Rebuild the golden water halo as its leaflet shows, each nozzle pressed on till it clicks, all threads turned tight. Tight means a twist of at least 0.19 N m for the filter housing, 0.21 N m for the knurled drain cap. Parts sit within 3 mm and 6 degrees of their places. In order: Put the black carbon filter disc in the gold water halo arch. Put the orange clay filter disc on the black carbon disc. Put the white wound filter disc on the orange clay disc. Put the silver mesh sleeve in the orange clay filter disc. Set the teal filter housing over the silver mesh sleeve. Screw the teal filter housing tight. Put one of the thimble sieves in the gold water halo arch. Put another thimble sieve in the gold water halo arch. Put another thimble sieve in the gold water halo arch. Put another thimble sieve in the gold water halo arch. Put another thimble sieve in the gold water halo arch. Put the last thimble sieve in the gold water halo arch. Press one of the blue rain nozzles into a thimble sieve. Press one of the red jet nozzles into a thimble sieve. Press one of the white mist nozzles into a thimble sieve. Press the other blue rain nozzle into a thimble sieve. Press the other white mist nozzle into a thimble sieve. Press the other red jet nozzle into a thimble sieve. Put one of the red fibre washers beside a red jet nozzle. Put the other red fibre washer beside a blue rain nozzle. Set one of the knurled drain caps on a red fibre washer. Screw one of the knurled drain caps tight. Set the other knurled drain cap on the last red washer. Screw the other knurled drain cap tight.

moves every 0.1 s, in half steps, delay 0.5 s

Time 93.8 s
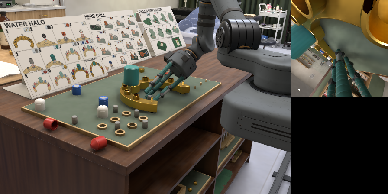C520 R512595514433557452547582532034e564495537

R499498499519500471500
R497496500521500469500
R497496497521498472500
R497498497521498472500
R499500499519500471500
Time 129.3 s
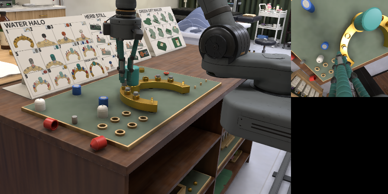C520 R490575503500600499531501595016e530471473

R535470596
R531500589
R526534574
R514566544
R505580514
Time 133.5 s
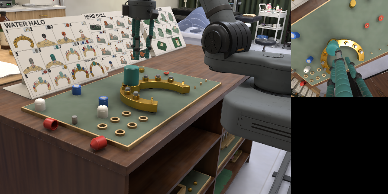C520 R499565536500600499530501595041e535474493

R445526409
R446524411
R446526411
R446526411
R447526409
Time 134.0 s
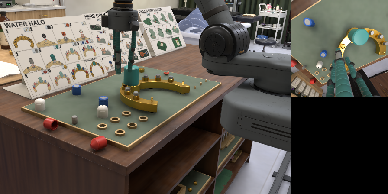C520 R486572514500600499531501595041e527474479

R447526409
R447524412
R451524419
R462520437
R473514457
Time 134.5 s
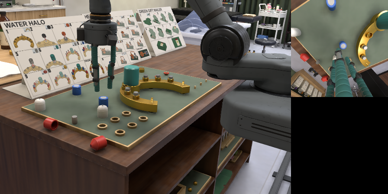C520 R469580487501600499531501595041e516477465

R485510476
R495510491
hold
hold
hold
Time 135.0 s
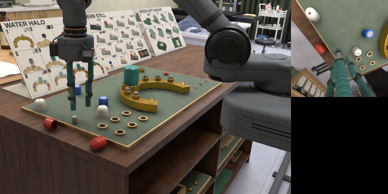C520 R457587464501600499531501595041e506484453

R503512500
R504526499
R503528500
R500520500
R501510499
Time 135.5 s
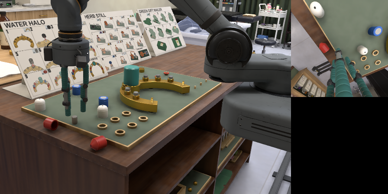C520 R455589461500600499531501595041e505485452

hold
R500500500
R500500500500500500471
hold
R500502500
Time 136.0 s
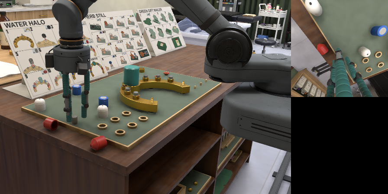C520 R455594461500600499531501595041e503487452

hold
hold
hold
hold
hold
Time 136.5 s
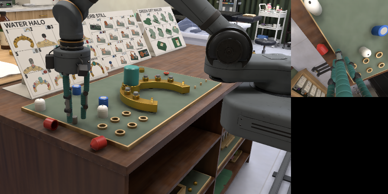C520 R455594461500600499531501595033e503487452

R500500500500500500495
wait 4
R500480500
R503460506
R516450529
R531454553
R544468579
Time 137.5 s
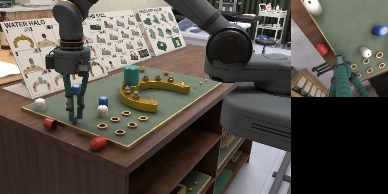C520 R455595461500600499531501595016e503487452

R551480592
R554486595500500497500
R555486596
R554486598e530492546
R555486596
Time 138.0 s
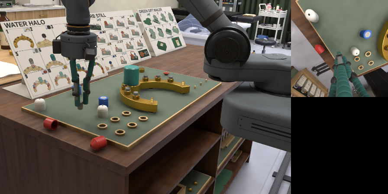C520 R460584469499600499530501595016e509481455

R554486595
R554486595
R551486592
R546490581
R530506552
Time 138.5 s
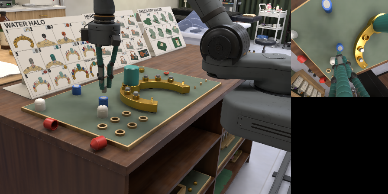C520 R475580495500600498530502595016e518477469

R512524524
R503526506
R500516500
hold
hold
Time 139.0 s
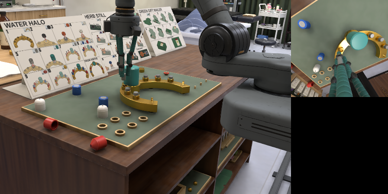C520 R488577519500600498530502595016e526476483

hold
R497508500
R496514498
R497518497
R499520499
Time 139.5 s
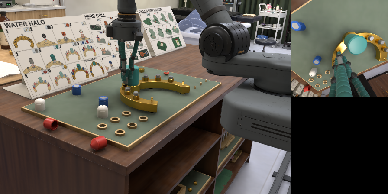C520 R489581521500600499530501595016e526477486

R500518500
R501512501500500500510
hold
hold
hold
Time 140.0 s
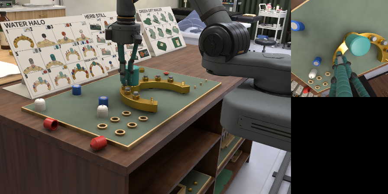C520 R488584520501600499530501595016e525478487

hold
hold
R500484500
R497468497500500500531
R486466480
